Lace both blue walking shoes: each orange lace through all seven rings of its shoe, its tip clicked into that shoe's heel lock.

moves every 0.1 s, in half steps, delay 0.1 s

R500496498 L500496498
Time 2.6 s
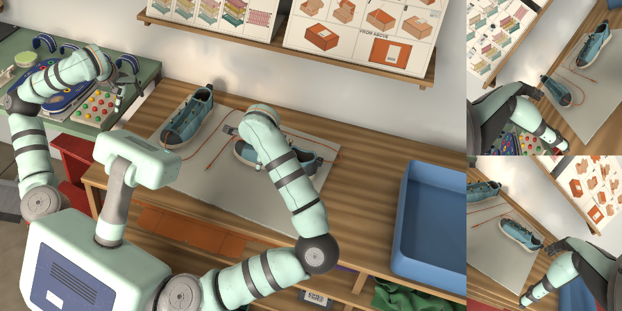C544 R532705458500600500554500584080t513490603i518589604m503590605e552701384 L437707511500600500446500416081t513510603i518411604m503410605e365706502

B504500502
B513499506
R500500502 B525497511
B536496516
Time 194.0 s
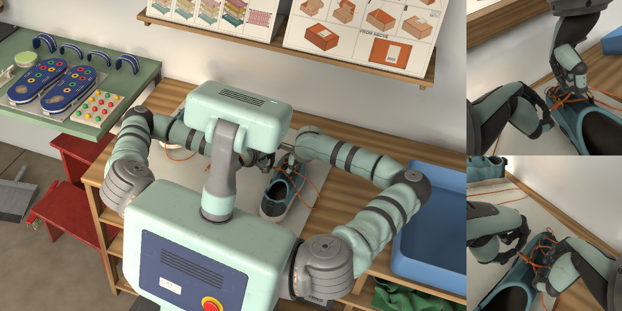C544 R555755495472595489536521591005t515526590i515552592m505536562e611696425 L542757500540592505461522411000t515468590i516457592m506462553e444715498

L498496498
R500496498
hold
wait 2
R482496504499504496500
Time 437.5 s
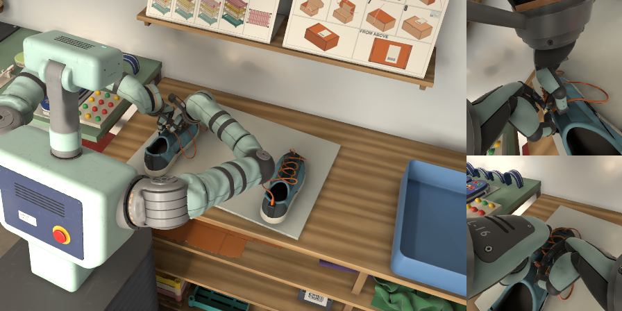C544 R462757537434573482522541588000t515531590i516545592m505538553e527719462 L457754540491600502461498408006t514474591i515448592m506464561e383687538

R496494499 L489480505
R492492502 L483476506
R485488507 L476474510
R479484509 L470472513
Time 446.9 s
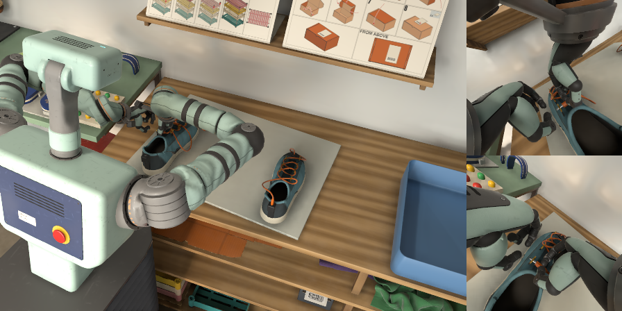C544 R456756534473596489536521591000t515530591i516545592m505537553e519706473 L446754538540591506461523411004t515473590i515449591m506463561e350703538

R502498498 Li500499500
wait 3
R498496498498502492500 L498498500500502498500
R494496499495504487500 L497496503500504498500
R492496502495504485500 L495496503500504498500
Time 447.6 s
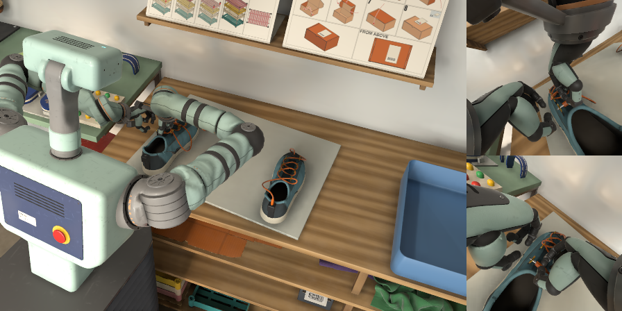C544 R456756534475596488537521591000t515530591i516545592m505537553e518705473 L446754538540591505461523411005t515474590i515448592m505463562e349703538

R494494501495504487500 L495496503499504496500
R498494498496504491500
hold
hold
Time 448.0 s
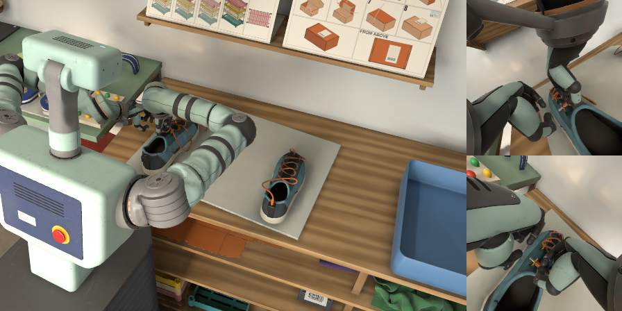C544 R455756535483597485542521588000t515530591i516545592m505537553e513701477 L445753539542591504459523412005t515474590i515448592m505463562e347703538

R502498498 L500498498
L500498498
hold
hold
R499498496503500503500 L503498495
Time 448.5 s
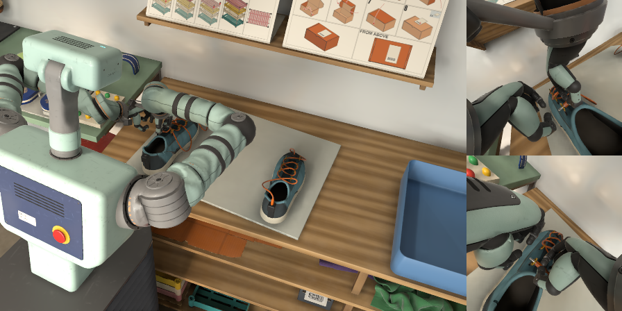C544 R455756535484597485542521588000t515530591i516545592m505537553e513701477 L445754539542591504459523412005t515474590i515448592m505463562e346703538

R497498497504500507500 L505500495500500502500
R498498498504500509500 L507502496
R498498500505500511500 L509504496500500502500
R498500498505500511500 L509504494
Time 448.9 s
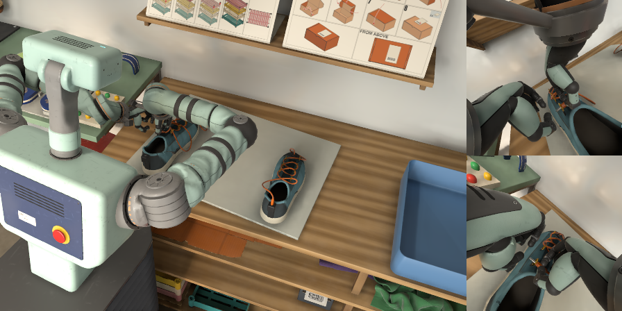C544 R454756535479597487541521589000t515530591i516545592m505537553e515703476 L445754539542591504459523412005t515473590i515448592m505463562e348703538

R498498498507500511500 L507504494500500502500
R496498499 L505502495e513500501
R496498499503500503500e500516498 L505502495e513498501
L505502497
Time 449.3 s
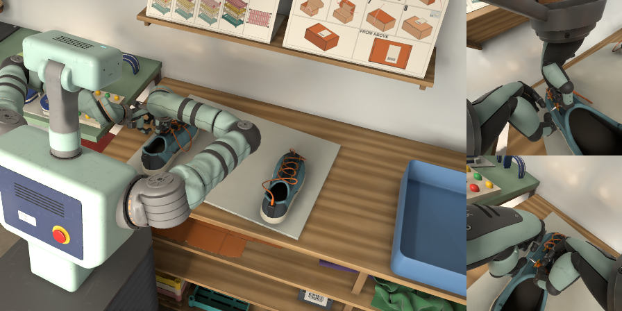C544 R453756535473596490540521589000t515530591i516545592m505537553e517705474 L447756538540591504458522412005t515473590i515448592m505463562e350704538

R500498498 L505502497
L503500497
L502498498
hold
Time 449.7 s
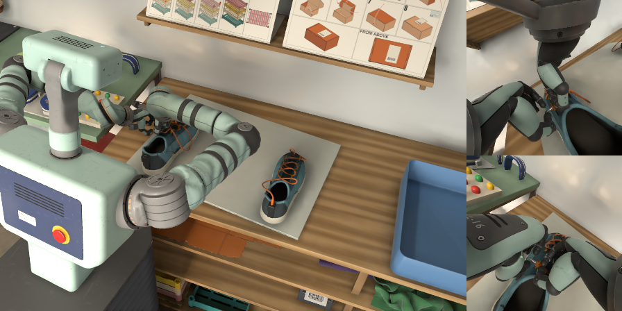C544 R453756535472595491540520590000t515530591i516545592m505537553e517707474 L448757538540591504458522412005t515473590i515448592m505463562e351705539

hold
Lt500495500i500505500
hold
Li501505500
Lt500497500i501505500
Li501505500
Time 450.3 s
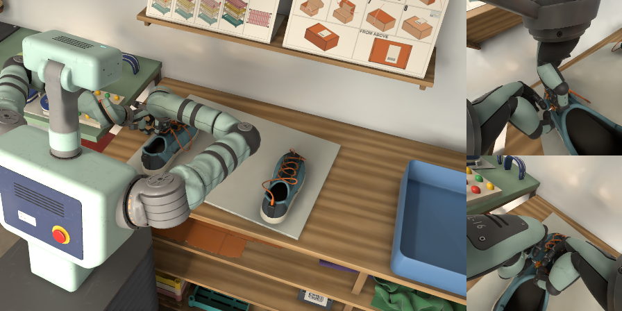C544 R453756535472595491540520590000t515530591i516545592m505537553e517707474 L448757538540591504458522412000t515469590i515452592m505464562e351705539

Lt500502500i500503500
Lt500500499i500501499
Lt500498498i500502498m500500498
Lt501495498i501504498m500500497
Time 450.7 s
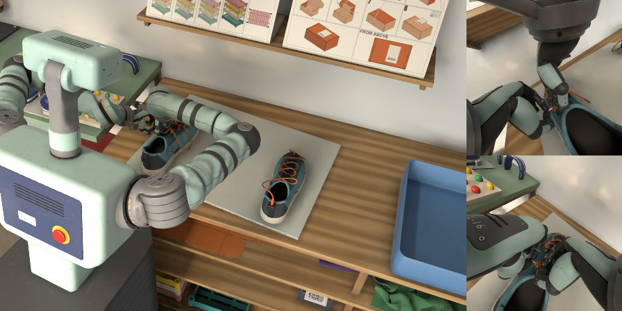C544 R453756535472595491540520590000t515530591i516545592m505537553e517707474 L448757538540591504458522412000t515469590i516456592m505464562e351705539

Lt500496499
Lt500497499i500502499m500500497
hold
Li500503498m500500497
Lt500499499i500501499m500500499
Lt501500500i501500500m500500501
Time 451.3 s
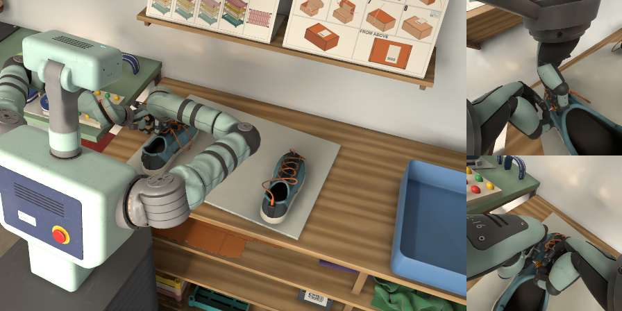C544 R453756535472596491540520590000t515530591i516545592m505537553e517707474 L448757538540591504458522412000t515468590i516456591m505463558e351705539

Lt500501500i500499500
Lt500502500i500498500m500500502
Lt500503500i500497500
Lt500504500i500497500
Lt500504500i499493500m500500501
Lm500500502
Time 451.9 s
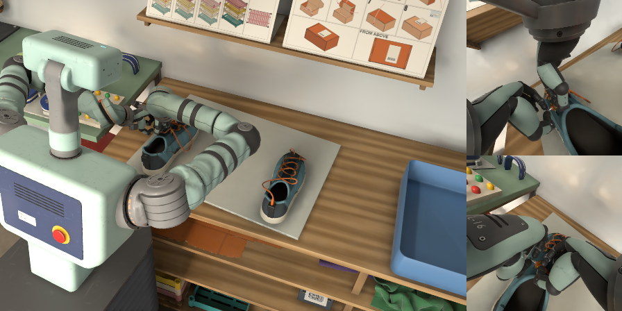C544 R453756535472595491540520590000t515530591i516545592m505537553e517707474 L448757538540591504458522412001t515471590i516453591m505463559e351705539

Lm500500503
hold
Lt500500501
L503496495
hold
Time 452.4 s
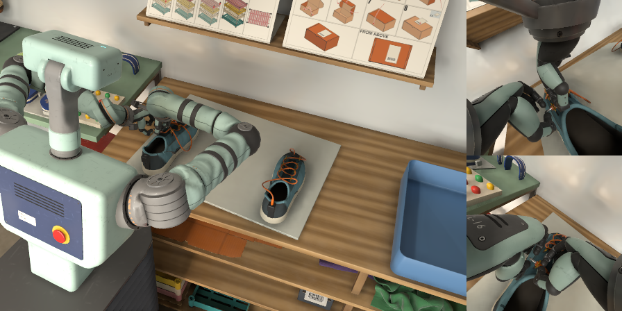C544 R453756535472595491540520590000t515530591i516545592m505537553e517707474 L448757538540591504458522412005t515474590i515448591m505464562e351705539

L502498498
Lt500497500i500502501
Lt500495500i500504501
Li500505500
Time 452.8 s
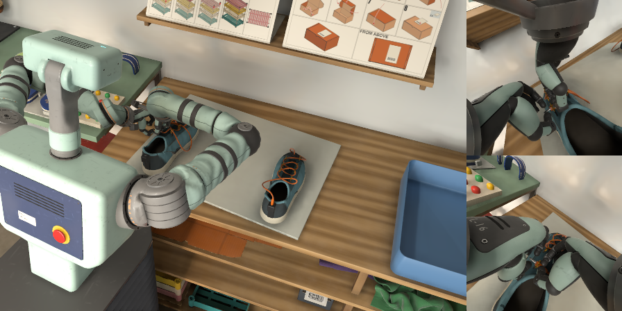C544 R453756535472595491540520590000t515530591i516545592m505537553e517707474 L448757538540591504458522412004t515472591i515448592m505464562e352705539

Lt500496500i500506500
Li501506500
Lt500502500i501505500
Lt500500499i500501499
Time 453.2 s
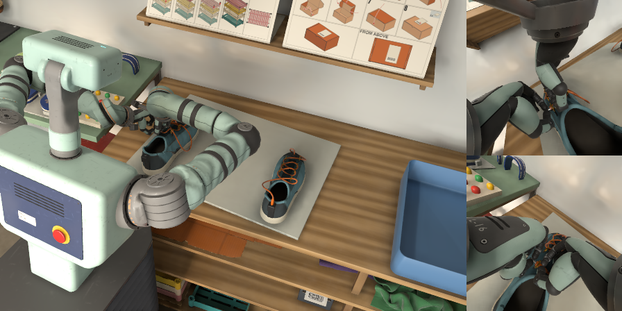C544 R453756535472595491540520590000t515530591i516545592m505537553e517707474 L448757538540591504458522412000t515468591i516455592m505464562e352705539

Lt500497497i500502497m500500498
Lt501493496i501505495m500500497
Lt501495497i501504497
Lt501496499i501503499m500500497
Lt501495498i501504498
Li501505498m500500497
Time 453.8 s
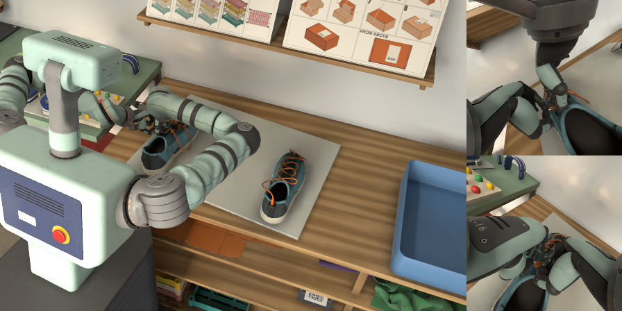C544 R453756535472596491540520590000t515530591i516545592m505537553e517707474 L448757538540591504458522412000t515468590i516456591m505463558e352705539

Lt501494497i501506497
Lt501493497
Li500507496
Lt501491496i500508495m500499499
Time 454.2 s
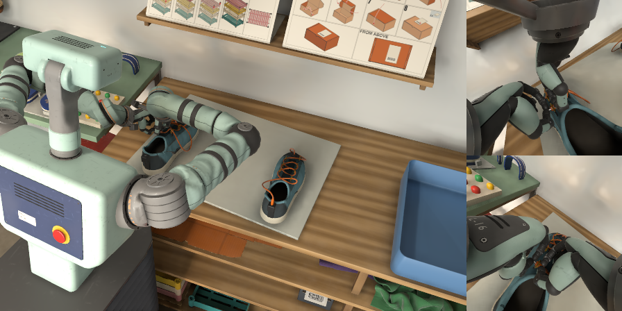C544 R453756535472595491540520590000t515530591i516545592m505537553e517707474 L448757538540591504458522412000t515467590i518456591m505463556e352705539

Lt501491495i500509494
Rt501512494i502489494 L500496498502500502500t502490494
Rt501511494i502490494
L500498498500500500500t502489494i502510494m500500499
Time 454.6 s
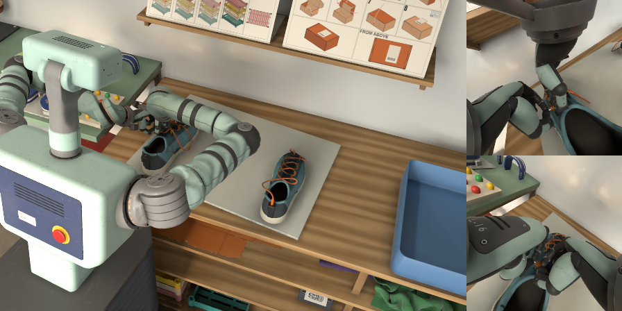C544 R453756535472596491540520590000t515530591i516545592m505537553e517707474 L448757538540592505458523412000t515467590i516456591m505462555e352705539

Lt502488493i502511493
Rt501510495
Lt502487492i502512492
Rt500507497i501493496
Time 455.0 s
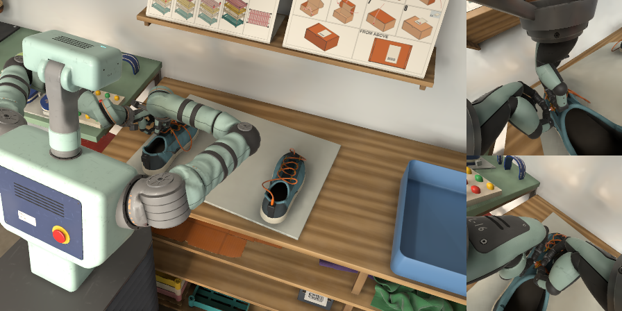C544 R453756535472596491540520590000t515531591i516545592m505538553e517707474 L448757538540592504458522412000t515467590i516456591m505462554e352705539

Rt500502499i500498499 Lt502486492i502513491
Rt500499500i500501500 Lt502485491m500500499
Li503514490
Rt500498500i500502500 L502496498
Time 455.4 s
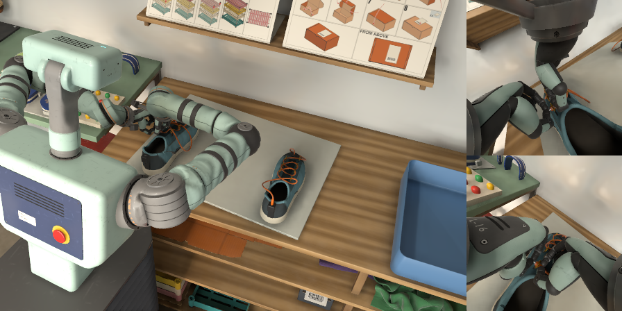C544 R453756535472596491540520590000t515530591i516545592m505538553e517707474 L448757538540592504458522412000t515467591i516456592m505462554e352705539

Rt500497500i500503500
Rt500495500i500507500m500500501
Rt499497499i499506499m500499505
Rt499499499m500500505
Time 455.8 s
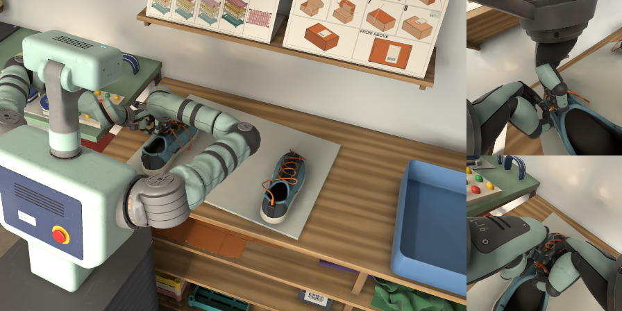C544 R453756535472595491540520590005t515526591i516550592m505537553e517707474 L448757538540592504458522412000t515467591i516456592m505463553e352705539

Ri499501500m500500505
Rt500501500m500500505
hold
hold
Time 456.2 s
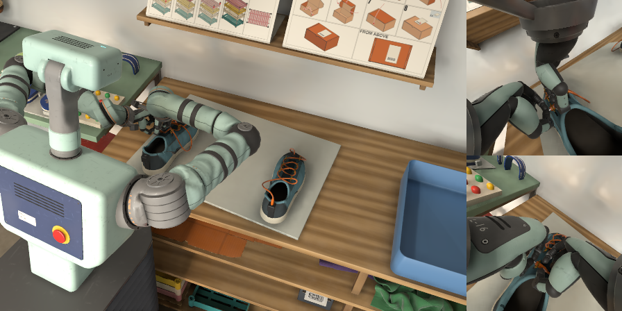C544 R453756535472595491540520590006t514526590i515553592m505537560e517707474 L448757538540591504458522412000t515467591i516456592m505463553e352705539

Rm500500502 L498496498
L496496499
R502496498 L494498499
R503496497 L492498502
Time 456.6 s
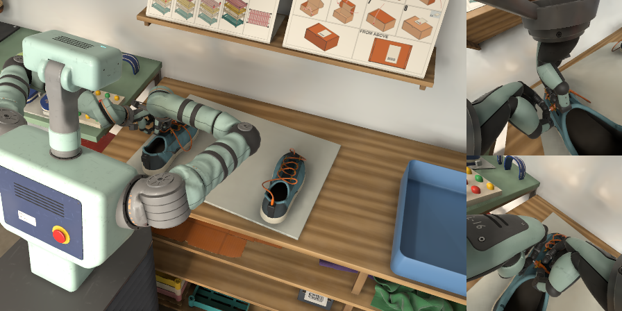C544 R453756535472595491540520590005t515527590i515553592m505536562e517707474 L448757538540591504458522412000t515467591i516456592m505463553e352705539

R505496495 L490496502
R507494494 L490496502
R511490495 L492498502
R513486495 L492498502
